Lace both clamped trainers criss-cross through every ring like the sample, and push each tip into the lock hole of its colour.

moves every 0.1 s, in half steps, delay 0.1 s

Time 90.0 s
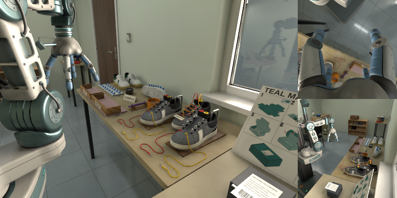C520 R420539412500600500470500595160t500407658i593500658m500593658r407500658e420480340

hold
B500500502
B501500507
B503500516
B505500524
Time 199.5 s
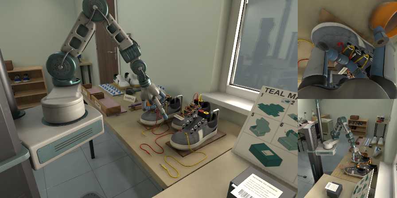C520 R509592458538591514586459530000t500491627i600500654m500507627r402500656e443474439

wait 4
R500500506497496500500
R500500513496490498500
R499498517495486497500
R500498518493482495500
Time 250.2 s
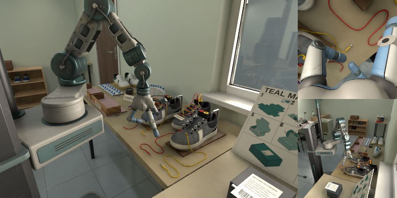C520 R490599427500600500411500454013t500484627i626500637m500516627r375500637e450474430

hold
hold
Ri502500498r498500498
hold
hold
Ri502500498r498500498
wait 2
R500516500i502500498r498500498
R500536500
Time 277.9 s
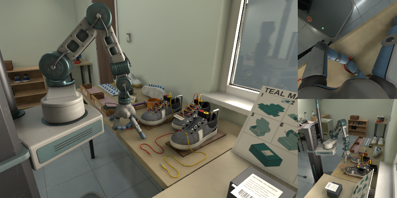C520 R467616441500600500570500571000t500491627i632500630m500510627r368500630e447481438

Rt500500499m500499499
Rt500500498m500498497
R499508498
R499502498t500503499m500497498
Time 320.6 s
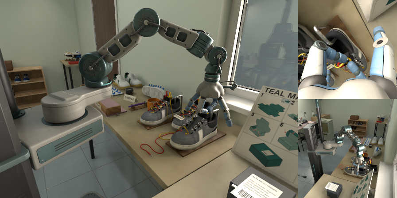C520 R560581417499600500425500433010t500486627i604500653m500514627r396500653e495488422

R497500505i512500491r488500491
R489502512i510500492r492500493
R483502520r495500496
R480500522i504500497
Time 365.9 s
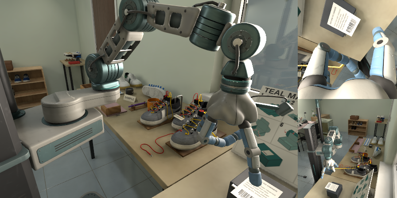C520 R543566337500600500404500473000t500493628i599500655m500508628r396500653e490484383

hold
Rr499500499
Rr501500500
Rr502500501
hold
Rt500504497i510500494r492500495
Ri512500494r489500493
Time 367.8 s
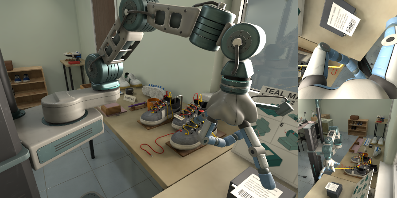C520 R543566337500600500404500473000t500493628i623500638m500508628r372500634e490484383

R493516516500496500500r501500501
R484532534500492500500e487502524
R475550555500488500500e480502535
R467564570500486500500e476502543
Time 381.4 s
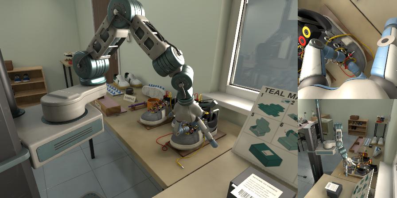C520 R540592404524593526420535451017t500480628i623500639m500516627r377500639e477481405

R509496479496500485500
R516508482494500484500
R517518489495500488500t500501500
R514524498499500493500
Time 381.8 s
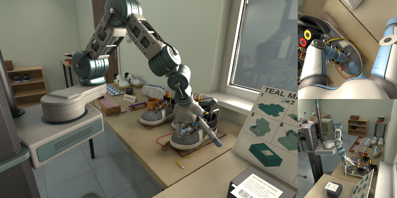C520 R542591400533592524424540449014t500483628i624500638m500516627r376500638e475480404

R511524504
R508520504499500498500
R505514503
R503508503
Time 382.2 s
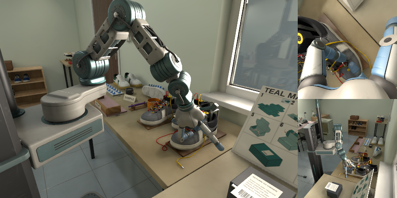C520 R545596400535591523425542449014t500484628i624500638m500516627r376500638e478483403

hold
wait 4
Rt500505500m500495500
hold
Rt500505500m500495500
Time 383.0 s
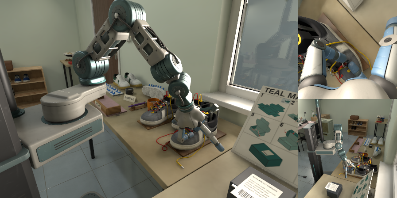C520 R545596401535591523425542449012t500485628i624500638m500516627r376500638e478484403

Rt500505500m500495500
Rt500505500m500495500
Rt500505500m500498500
Rt500502497i498500502m500496496r501500501
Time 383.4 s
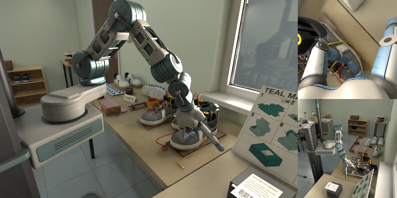C520 R545596401535591523425542449000t500490628i624500638m500510628r376500638e478484403

Rt500504493i494500505m500492490r504500504
Rt500506491i493500506m500488487r507500506
Rt500506493i493500505m500490489r507500506
R502498499t500506496i493500505m500492494r507500506
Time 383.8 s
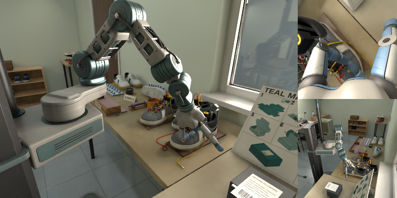C520 R545597401535591523425542449000t500492625i620500642m500507624r379500641e479484403

R505500493t500504498i493500505m500494496r507500505
R510498487t500502500i493500505m500496498r506500505
R516498476t500500501i494500504m500498499r503500502
R519488473m500500501e504508489
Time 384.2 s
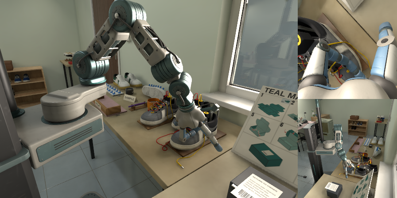C520 R545596399535591523425542449000t500493625i612500648m500507625r388500648e479484403

R516474476i500500501m500500499r497500497
R510458478500502503500t500501500i501500500m500498499r496500497
R507446474500502506500m500498498
R499438459499504514500t500502499i502500499m500497498r499500499
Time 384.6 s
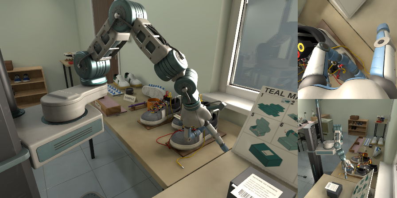C520 R549591394534591523424541449000t500493626i610500650m500507626r386500647e479484401

R488438439496506527500i503500498m500496497r501500501
R480442420493508535500r502500502
R477448407491510536500t500503498m500495496r503500502
R472458395493510529500r501500501
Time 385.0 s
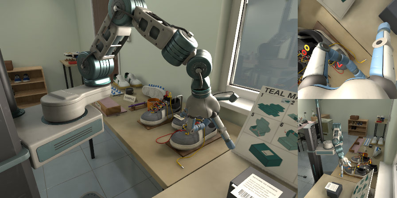C520 R546578382519596519416526452000t500493627i612500648m500507627r386500647e480479399

R469470382493510519500t500504497i501500499m500494495
R467478374493510511500m500493494r501500500
R465482375492510506500r499500500e505512446
R467484374491510505500t500505496m500492493r501500500e505518446
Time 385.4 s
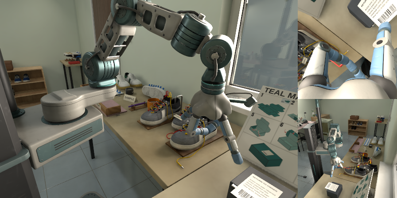C520 R540571357506599513410511457000t500493627i613500647m500507627r387500648e483479389

R467482374491510505500i499500500m500492492r504500503
R466482372493510504500i498500501
R466482372493510504500t500504496i496500503m500493493r507500504
R467482374493510504500t500503498i493500505m500495495r502500501
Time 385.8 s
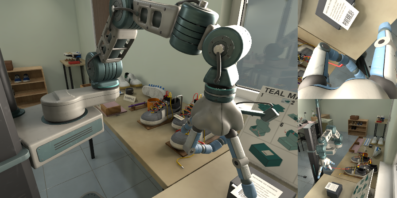C520 R532567330503600507407506464000t500493627i612500648m500507627r390500650e484483377

R468482375491510505500i493500505
R471484381493510504500t500503497i498500501r504500502
R475482396494508502500i503500498m500494494
R478482414496506501500i503500498r505500503e503524445
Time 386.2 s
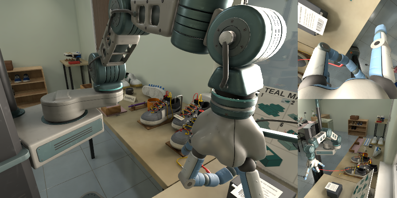C520 R525563303501600502404501471000t500493627i606500652m500507627r393500651e486487361

R484484435r505500502
R490486454497500500500
R494488468r503500501
R497494481i499500500r503500501
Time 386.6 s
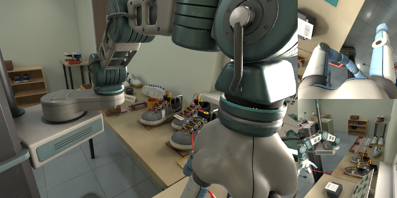C520 R522560289500600501404500473000t500493627i609500650m500507627r399500654e486490351

hold
Ri498500501
Ri495500503
R500498500i494500504
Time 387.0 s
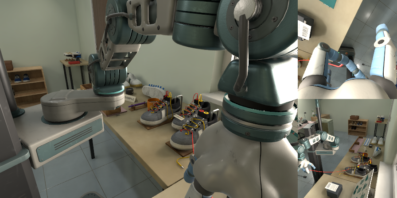C520 R521559285500600500404500473000t500493627i608500651m500507627r402500655e486491349

hold
hold
Ri501500499
hold
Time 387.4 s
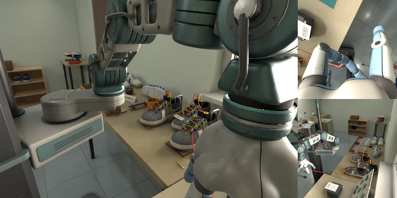C520 R521559285500600500404500473000t500493627i602500654m500507627r403500656e486491349

hold
Rt500503498i499500501
Ri497500501
R502500509
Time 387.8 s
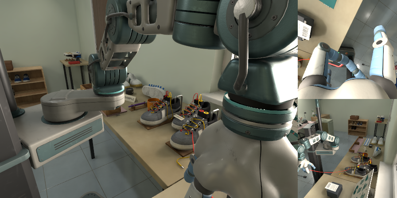C520 R521559285500600500404500473000t500493627i603500654m500507627r403500656e486491349

R505498525i500500499
R511496551500496500500i497500501
R519496581500486500500
R523498606500464500500
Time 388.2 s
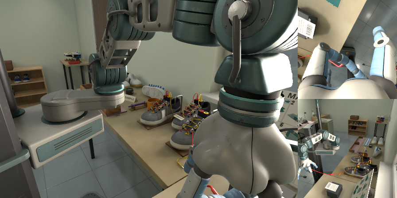C520 R523559293501600500404500470000t500493627i600500654m500507627r403500656e486489353

R528504620500436500500
R529510625500414503500t500504497m500493493
R530514629500402503500t500504496m500492491
R530514629501396502500t500505495m500491490
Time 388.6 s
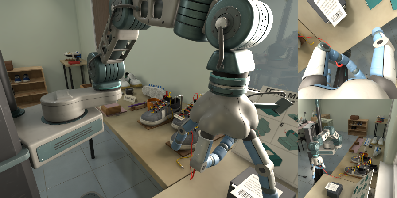C520 R529560319500600499431500427000t500493627i598500655m500507627r403500656e485483372

R528514630501394502500t500506495m500490489e490488581
R529514627500394500500t500507494m500489488
R531514630500392500500m500488487
R530514629501392502500
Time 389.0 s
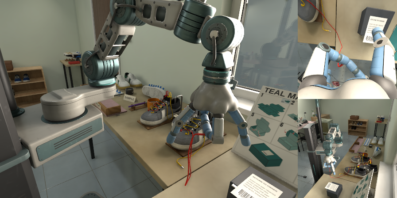C520 R535563346500600499503499400000t500493627i598500655m500507627r403500656e482479390

R530514629501394502500
R530514629500394500500
R528514630500394500500
R530514629501394502500
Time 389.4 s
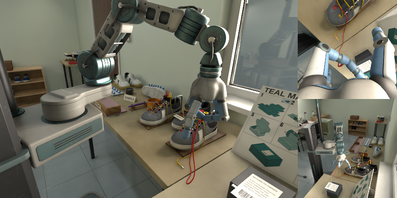C520 R541566371500600499567499426000t500493627i598500655m500507627r403500656e481477404

R530514629501394502500e507512555
R530516626500396500500
R529516625500398500500
R530518613502414499500
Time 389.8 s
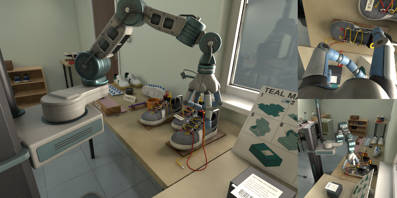C520 R548570402500600499600500505000t500493627i598500655m500507627r403500656e482479416

R530526595502440499500
R528530571500466500500
R524532550500486500500
R517532530t500505496i498500501m500491490r501500501
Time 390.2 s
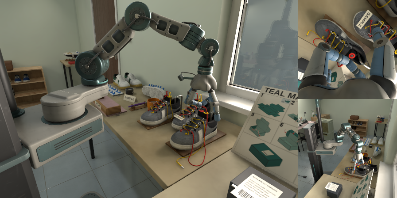C520 R554575421500600499590501543000t500493627i598500655m500507627r403500656e487482425

R510528515t500502498m500494493
R505520506
R503512500
R500506500r499500500
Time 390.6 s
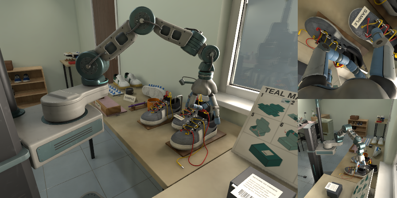C520 R556581424500600500590500543000t500493627i597500656m500507627r404500656e490486426

hold
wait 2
Rt500501499m500497497
Rt500500501m500500501
Rt500498500m500502500
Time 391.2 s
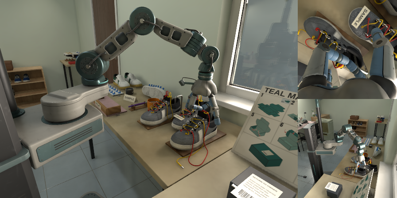C520 R556581424500600500590500543000t500493627i596500656m500507627r402500656e490486426

Rt500496500m500505500
Rt500492499i508500496m500509499r493500496
Rt500493500i515500492m500507500r486500492
Rt500496500i515500491r485500491
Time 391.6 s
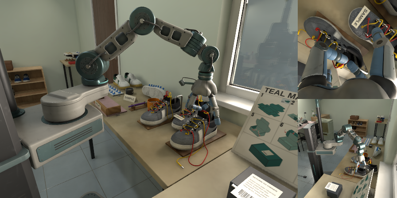C520 R556581424500600500590500543007t500487627i600500655m500513627r399500655e490486426

Ri514500491r486500490
R502500493i514500490r487500491
R509500482r489500491
R512500474i508500493
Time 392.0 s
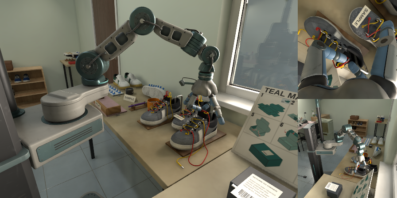C520 R557581423500600500590500543012t500484627i618500643m500516627r382500643e490486426

R512502474r496500496
R507502481
R502500490
hold
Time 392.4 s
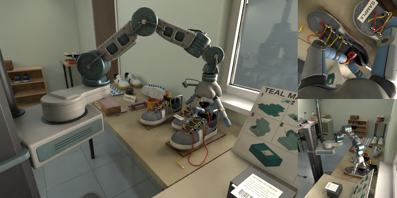C520 R559581418500600500590500543012t500484627i624500639m500516627r376500639e493487423

R500500500
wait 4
Rt500505500m500495500
hold
Rt500505500m500495500
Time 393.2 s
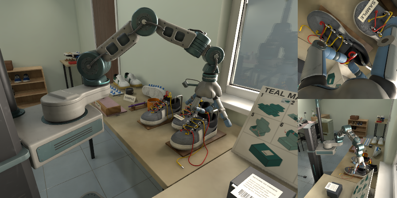C520 R559581418500600500590500543010t500485627i624500638m500515627r376500638e493487423

Rt500505500m500495500
Rt500505500m500495500
Rt500501500m500499500
R500496500t500501498i499500501m500497497r501500501
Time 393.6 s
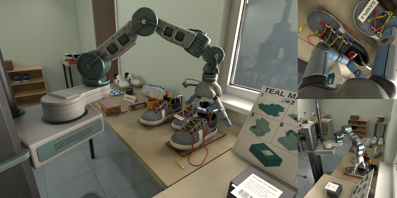C520 R559581418500600500590500543000t500492628i624500638m500509628r376500638e493487423

R500492500i497500502r503500503
R491490492503500495500t500502498i496500503m500496497r504500503
R475494479506502485500t500503498i495500504r504500504
R454504463510504471500i494500505m500496497r505500504
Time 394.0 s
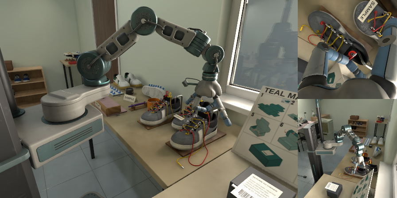C520 R558580418502600501590498543000t500492627i621500641m500508627r379500641e491486423

R435520450513506460500i494500504m500495496r507500505
R429532447516506457500t500503497i493500505e407472461
R439536455516506463500t500504497i493500505m500494495r506500505e430492460
R464536473512508474500m500494494r507500505e463502468
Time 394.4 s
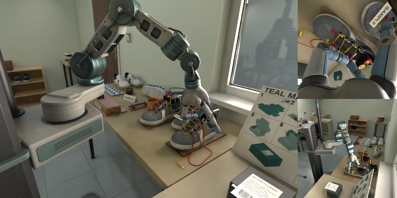C520 R547584408527596509588471539000t500492627i614500646m500508627r386500646e474478417

R489534491507510489500t500504496i495500504m500493494r507500505
R504530502504508499500t500505496i493500504r503500502
R505520506m500492493r503500501
R503510503
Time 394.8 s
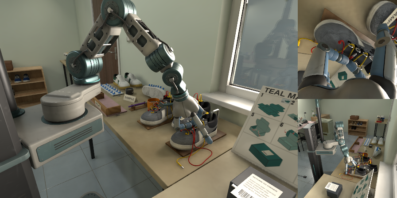C520 R543591406539591513586459531000t500492627i608500651m500508627r392500651e471480413

Rt500505495i495500503m500491492r504500502
Ri495500503r507500504
hold
Ri497500501r506500503
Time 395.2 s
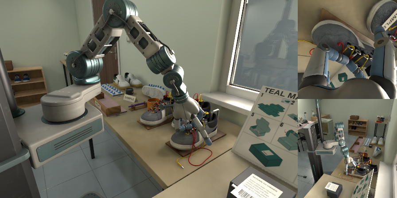C520 R543592406539591513586459531000t500492627i601500654m500508628r396500653e472480412

hold
hold
R500500506499496498500
R499500511497492497500
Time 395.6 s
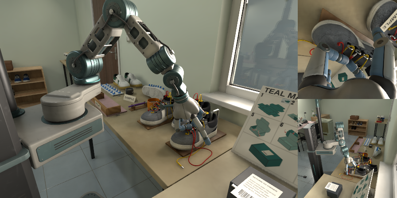C520 R543592406539591513586459531000t500492627i598500655m500508628r402500655e472480412

R499500517495488497500
R497500521495484497500
R495500522495480497500
R494502518493478495500
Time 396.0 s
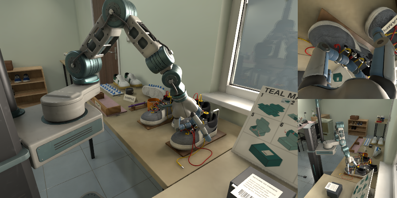C520 R543592410539591514581458541000t500492627i598500655m500508628r402500656e471480414

R494502515495480497500
R496500514496486498500
R498500507499492498500
hold
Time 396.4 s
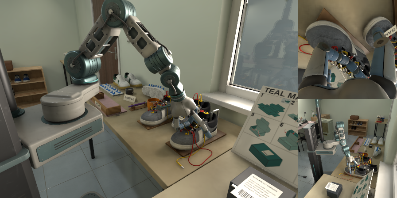C520 R542592413540590516574458552000t500492627i598500655m500508628r402500656e470480415

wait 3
Rt500504496i499500500m500493494
Rt500501499i499500500m500498498
Rt500499500i501500500m500501500
Rt500497500i501500500m500504500
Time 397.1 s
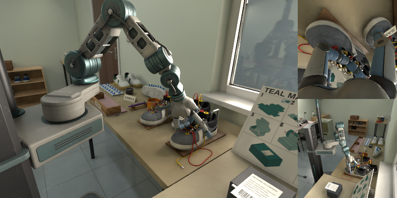C520 R542592413540590516574458553000t500492628i597500655m500508628r402500656e470480415

Rt500495500m500506500
Rt500492500i512500493m500509500r487500493
Rt500494500i515500491m500509501r485500491
Ri515500491m500508501r485500491
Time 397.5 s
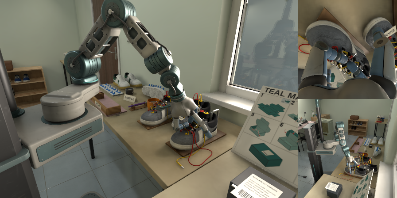C520 R542592413540590516574458553006t500487628i600500654m500512626r400500655e470480415

R500498503i512500492m500507502r486500490
R497492503i510500493r489500491
R493484501t500501500i510500492m500503502r491500492
R489478499t500503498i504500497m500496499r497500498
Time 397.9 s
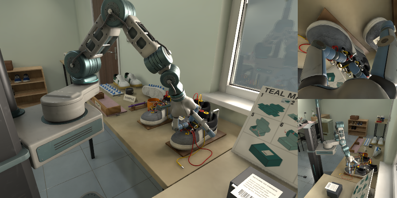C520 R542592413540590517574458553016t500483628i617500644m500519626r382500643e469480415

R486478499501500502500t500505496i497500502m500491495r504500503
R486486509507500505500t500505495i493500506m500490493r507500505
R488500520511500509500t500497502i503500497m500500502r497500498
R492514522509500508500
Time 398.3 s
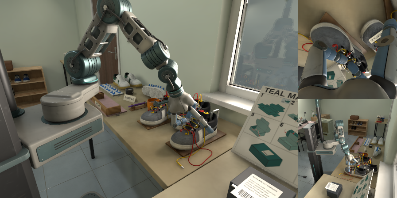C520 R539588414539590518574458552006t500488624i619500643m500513623r382500643e466477415

R500522518507500505500r495500496
R505524512t500499501r498500498
R508522506
R507516505
